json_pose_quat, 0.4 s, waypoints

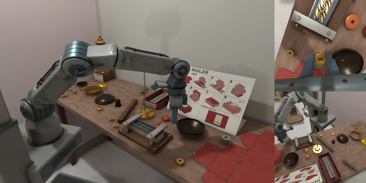R 185 -601 124, 0 0 -100, 99 13 0, 26. Base. Camera -451 -653 528, 87 29 -40, 31 -95 -3
{"arm": {"position": [0.185, -0.601, 0.124], "rotation": [0.002, -0.659, -0.752, 0.000], "gripper": 0.026}, "base": [0.000, 0.000, 0.000]}

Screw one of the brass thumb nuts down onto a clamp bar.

{"arm": {"position": [0.208, -0.553, 0.125], "rotation": [0.003, -0.496, -0.868, -0.002], "gripper": 0.000}}
